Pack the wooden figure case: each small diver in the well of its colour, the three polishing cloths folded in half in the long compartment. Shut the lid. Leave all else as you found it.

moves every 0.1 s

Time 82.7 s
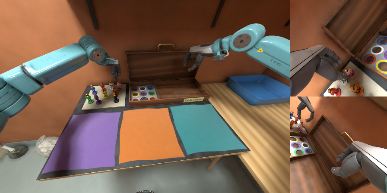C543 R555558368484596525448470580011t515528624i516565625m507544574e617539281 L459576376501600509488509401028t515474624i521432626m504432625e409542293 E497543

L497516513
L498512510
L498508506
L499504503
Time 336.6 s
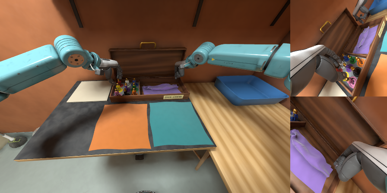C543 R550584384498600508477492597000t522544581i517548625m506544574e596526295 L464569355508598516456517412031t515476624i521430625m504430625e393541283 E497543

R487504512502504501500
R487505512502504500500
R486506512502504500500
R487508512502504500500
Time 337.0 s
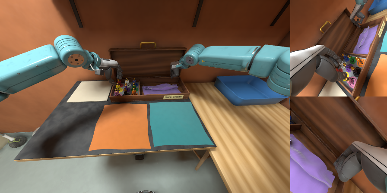C543 R544586389498599511483489598000t522544581i517548625m506544574e589527299 L464569355508598516456517412031t515476624i521430625m504430625e393541283 E497543

R488510511501504500500
R488513510501503500500
R489514508501502500500
R492516505501502500500e488506504
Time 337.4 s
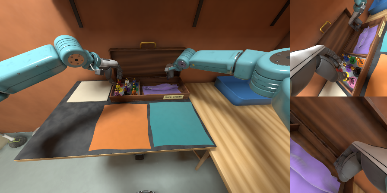C543 R540591393498599512487488598000t522544581i517548625m506544574e582531302 L464569355508598516456517412031t515476624i521430625m504430625e393541283 E497543

R494518502e491506503
R496518501e494508503
R498518501e496509502
R498515501
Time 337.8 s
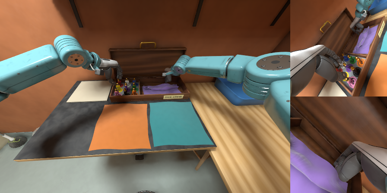C543 R538598393499599512488488599000t522544581i517548625m506544574e579533303 L464569355508598516456517412031t515476624i521430625m504430625e393541283 E497543

R498511500
R500507498
R501503495
R501500493
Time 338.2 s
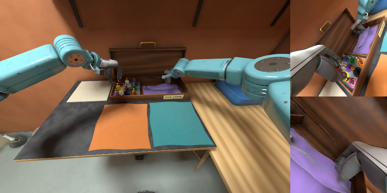C543 R538601392499599512488488598000t522544581i517548625m506544574e579535303 L464569355508598516456517412031t515476624i521430625m504430625e393541283 E497543

R501499492
R500500494
R500500497
hold
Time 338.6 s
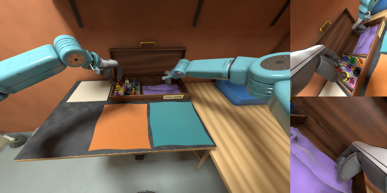C543 R538601390499599512488488598000t522544581i517548625m506544574e581533303 L464569355508598516456517412031t515476624i521430625m504430625e393541283 E497543

hold
R501499498
R501498497499500500500
R501497494497500500500
R500496492496500500500
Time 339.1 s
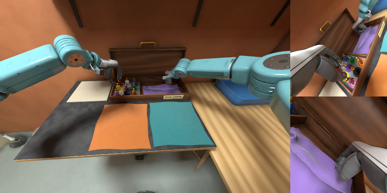C543 R538600388499599510488489599000t522544581i517548625m506544574e582532302 L464569355508598516456517412031t515476624i521430625m504430625e393541283 E497543

R500494491497500500500
R500493491498500499500
R500493491498500500500
R499494490497500500500
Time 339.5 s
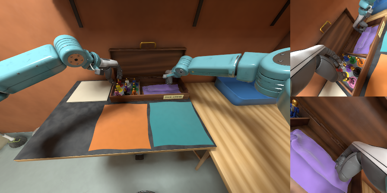C543 R538598384499600507488493599000t522544581i517548625m506544574e584530301 L464569355508598516456517412031t515476624i521430625m504430625e393541283 E497543

R499494490497500500500
R499495490496499499500
R500496490496500499500
R500497490497500500500
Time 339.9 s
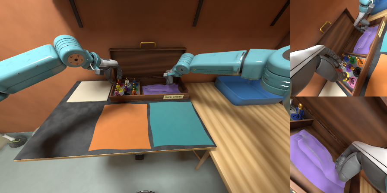C543 R538596381500600502487498599000t522544581i517548625m506544574e586527300 L464569355508598516456517412031t515476624i521430625m504430625e393541283 E497543

R500499489498500500500
R499501488
R500503489
R500503490
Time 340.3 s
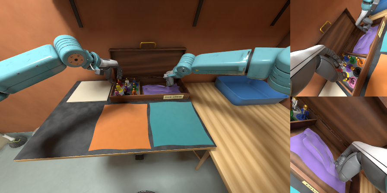C543 R538596375500600500487500599000t522544581i517548625m506544574e588526299 L464569355508598516456517412031t515476624i521430625m504430625e393541283 E497543

R500503492
R500502495
hold
hold
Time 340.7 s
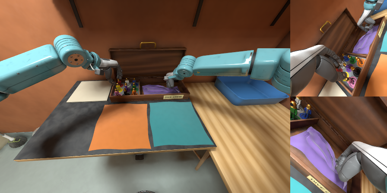C543 R538597373500600500487500599000t521544581i517548625m506544574e590525298 L464569355508598516456517412031t515476624i521430625m504430625e393541283 E497543

R500500500
hold
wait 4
R500500503
R500500506501500500500
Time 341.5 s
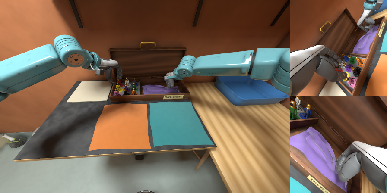C543 R538597373500600500487500599000t522544581i517548625m506544574e589526298 L464569355508598516456517412031t515476624i521430625m504430625e393541283 E497543

R500499510502500500500
R500497513502500500500
R500496515502500501500
R500496515503500501500
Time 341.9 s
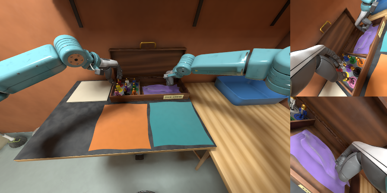C543 R538596378499600503487497599000t522544581i517548625m506544574e587527300 L464569355508598516456517412031t515476624i521430625m504430625e393541283 E497543

R502495515503500500500
R503494515503500500500
R505492512
R507491509
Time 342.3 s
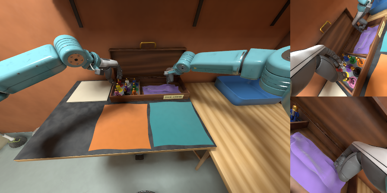C543 R539593384499600506487494599000t522544581i517548625m506544574e585528300 L464569355508598516456517412031t515476624i521430625m504430625e393541283 E497543

R509489505501500500500
R510488502
R511487500500499500500
R512487500500499500500
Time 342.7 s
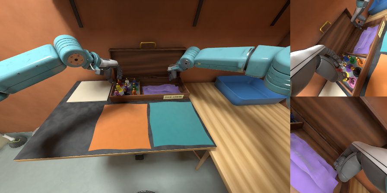C543 R543588386499600507487493599000t522544581i517548625m506544574e587527299 L464569355508598516456517412031t515476624i521430625m504430625e393541283 E497543

R513488500500499500500
R512489499500499500500
R512490499500499500500e507494496
R511490500500499500500e506495496
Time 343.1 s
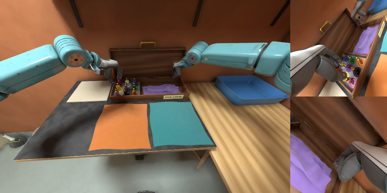C543 R548583386499600507485493599000t522544581i517548625m506544574e591524297 L464569355508598516456517412031t515476624i521430625m504430625e393541283 E497543

R509492500500499500500e505495496
R507495500500499500500e504499498
Re502500499
R501499500
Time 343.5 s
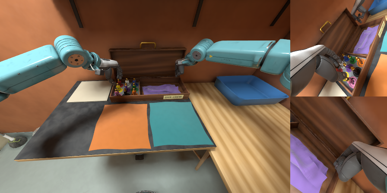C543 R551581386499600507484493598000t522544581i517548625m506544574e593524296 L464570355508598516456517412031t515476624i521430625m504430625e393541283 E497543

hold
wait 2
R500500499 B501500500
R500500496 B503500500
R500500493 B507500500
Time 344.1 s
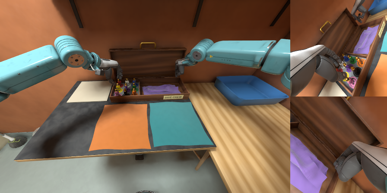C543 R551581385499600507484493598000t522544581i517548625m506544574e593524296 L464570355508598516456517412031t515476624i521430625m504430625e393541283 E497543

R500500490 B510499500
R500500489 B512499500
R500501488 B513500500
R500500488 B512500500
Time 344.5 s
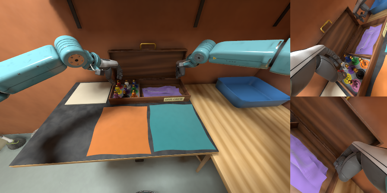C543 R551581380499600507484493598000t522544581i517548625m506544574e597522294 L464570355508598516456517412031t515476624i521430625m504430625e393541283 E497543

R499500489 B510499500
R500500491 B508499500
R501500495
hold
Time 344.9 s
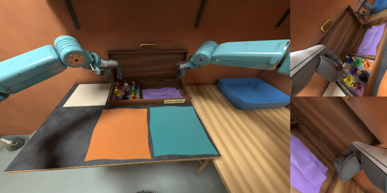C543 R551582377499600507484493598000t521544581i517548625m506544574e599521292 L464570355508598515456517412031t515476624i521430625m504430625e393541283 E497543

hold
hold
hold
hold
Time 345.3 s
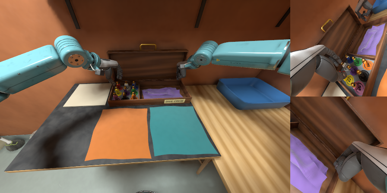C543 R551581377499600507484493598000t522544581i517548625m506544574e599521292 L464570355508598516456517412031t515476624i521430625m504430625e393541283 E497543

hold
hold
Rt499500507i499509502m500500504
Rt498492529i499526505m499501520
Rt495468543i501546503m498522542
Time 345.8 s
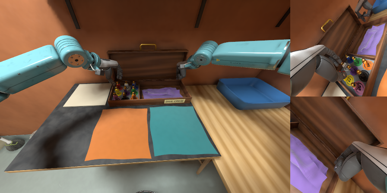C543 R551581377499600507484493598000t520542598i516561628m506543586e599521292 L464570355508598516456517412031t515476624i521430625m504430625e393541283 E497543

Rt495449535i503545500m498555545
Rt496453517i505536496m499554531
Rt498470501i504520496m500539510
Rt499487497i502510497m500520500
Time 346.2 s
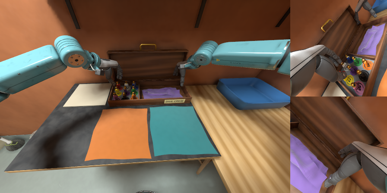C543 R551581377499600507484493598095t515491624i521603625m504599626e599521292 L464570355508598516456517412031t515476624i521430625m504430625e393541283 E497543

hold
hold
Rt500499500
hold
Rt500508502i500493501m500497500 L501500500t500503500i500498500m500497500
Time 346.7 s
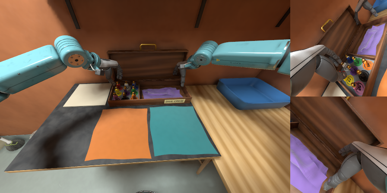C543 R551581377499600507484493598096t515487623i521606624m504606625e599521292 L464570355508598516456517412031t515476624i521430625m504430625e393541283 E497543

Rt500514501i500487501m500491500 L504500501500499500500t500508500i500492500m500492500
R501501499t500515501i500485501m500488500 L509500503499497500500t500509500i500491500m500491500
R501503498t500512500i500487500m500488500 L517501506498495501500
R502504498499499500500t500511500i500488500m500488500 L523501508497494501500
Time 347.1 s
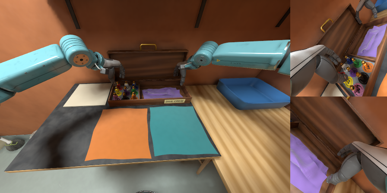C543 R552582377499600507484493598075t515503624i521590625m504595625e600521292 L468570357507599514459516410048t515484624i521422625m504422625e397541286 E497543

R502505498t500511500i500490500m500488500 L527502509497493501500
R502504497t500506500i500495500m500488500 L528503510497492502500
R501504497t500504500i500497500m500495500 L529505510497492502500
R502504497499499500500t500502500i500498500m500495500 L529506510498492501500
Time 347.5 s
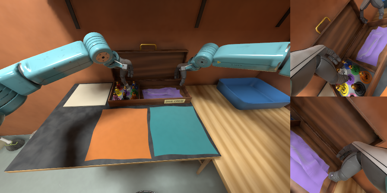C543 R552584375499600506483494598055t515512624i521581625m504582625e600522292 L479571360503599510469510406050t515486624i521421625m504421625e410540293 E497543

R502505497t500503500i500496500m500500499 L528507510498492501500
R501505497t500501500i500499500m500498500 L527509510498492501500e534497511
R501505497t500503500i500498500 L526511510498492500500e533498509
R502505497499499500500t500501500i500501500 L525513510498493500500
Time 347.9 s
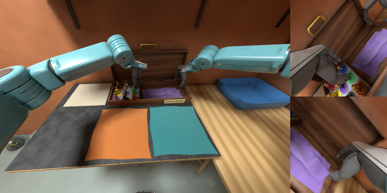C543 R553586374499600505482494598050t515514624i521578625m504580625e601523291 L491575364501600507480507402050t515486624i521421625m504421625e424539298 E497543

R502504497t500500499 L522517509498494500500
R502504498t500499500 L520521508499494500500
R501504498499500499500 L517522507499495500500
R501504498 L514522506499496500500
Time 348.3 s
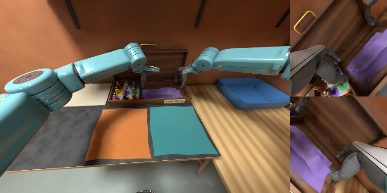C543 R553587373499600504481496598050t515514624i521579625m504580625e602523291 L499583368501600504489504401050t515486624i521421625m504421625e436542300 E497543

R501503498499499500500 L510517505500497500500
R501502498 L507512503500498500500
L504505502
R500500500
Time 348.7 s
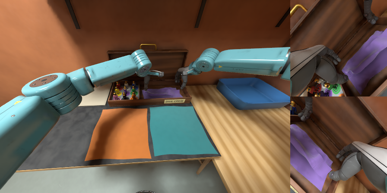C543 R554588372499600503480497598051t515514624i521579625m504580625e602524291 L503588369500600503492503400050t515486624i521421625m504421625e441545300 E497543

hold
hold
R500502499t500501500 L499501501500499500500t500496500i500503500m500503500
R499505499499501500500t500505500i500497500m500499500 L497503503500497500500t500497500i500501500m500501500
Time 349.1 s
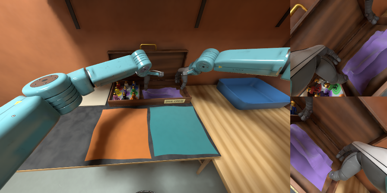C543 R554589372499600503480497598050t515514624i521579625m504580625e603524291 L502589370500600504493504400047t515484624i521422625m504422625e441545300 E497543

R499509498499502500500t500501500i500499500 L496506505500495500500t500492499i500505499m500502499
R499511497498502499500 L495508507500494500500t500497500i500504500m500503500
R499513497498502499500i500501500 L494511508500493500500t500495500i500504500m500502500
R499514497 L494513508500493500500t500501500i500501500
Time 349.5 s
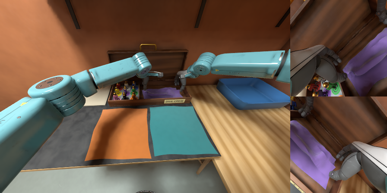C543 R553594371500600501483499599048t515515624i521578625m504579625e602525292 L500592373500600503502503400038t515479624i521426625m504424625e443546300 E497543

R499515498499501500500 L495516506500495500500t500498500i500502500m500501500
R500515498 L497517503500497501500t500502500i500499500
R500515498 L499517501
R500513498 L500516500i500499500
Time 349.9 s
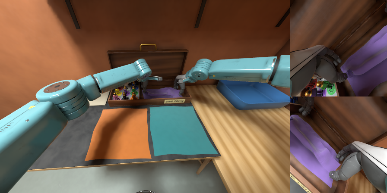C543 R553600370500600500484500599048t515515624i521578625m504579625e601528293 L499599374499600503506503400039t515480624i521426625m504425625e445549299 E497543

R500510499 L500512500
R500507500t500502500i500498500m500497500 L500509499t500498500i500502500m500502500e498501499
R500503499t500504500m500499500 L500504498t500497500m500501500
R500501498t500502500m500498500 L500501498t500493499i500504499m500502499
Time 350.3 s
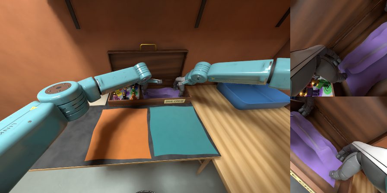C543 R553602370500600500484500599045t515517624i521577625m504577625e601529293 L499602373499600503506503400037t515479624i521427625m504426625e445551299 E497543

R500500497t500502500i500499500 L500500498t500497500i500503500m500504500
R500499497t500506499i500495499m500497499 L500500497t500498500i500502500m500501500
R500499497t500504500i500495500m500496500 L500500497t501493499i500505500m500503500
R500500497t500504500m500495500 L501500497t501487497i500509498m500504499
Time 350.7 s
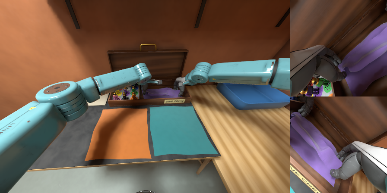C543 R553602369500600500484500599037t515522624i521573625m504574625e602529292 L499602372499600503506503400027t516473623i521432625m504429625e444551299 E497543

R500500497t500503500i500496500 L501500497t501486497i500509498m500505499
R500500497t500503500i500495500m500496500 L501500497i500507498m500505499
R500499497t500504500m500496500 L500500497t500494498i500505499m500504499
R500500497i500496500m500496500 L500500497i500504500m500504500
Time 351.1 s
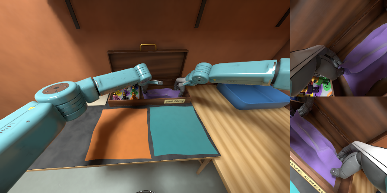C543 R553602367500600500484500599030t515524624i521568625m504570625e603529292 L499602371499600503506503400009t516461621i521440623m505435624e443551299 E497543

Ri500499500m500499500 Lt500497500m500503500
Rt500507498i500495499m500498499 Lt500498500i500502500m500503500
Rt500501500i500499500m499500500 Lt500497500i500503499m500503499
Rt500505499i500496499m500498500 Lt500497500m500503500
